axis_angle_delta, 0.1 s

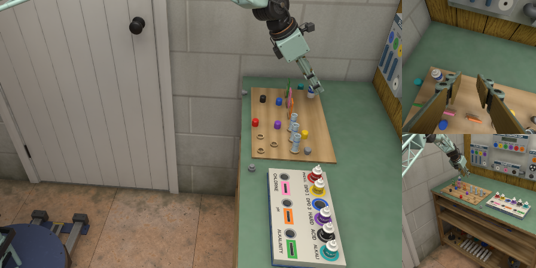R 1160 477 129, 56 6 -82, 13 -99 2, 40. Camera 887 -667 821, -9 76 -64, 99 11 0

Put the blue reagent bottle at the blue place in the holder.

position: 0.3 5.0 -0.2; rotation: 0.18 -0.07 0.98 6.1
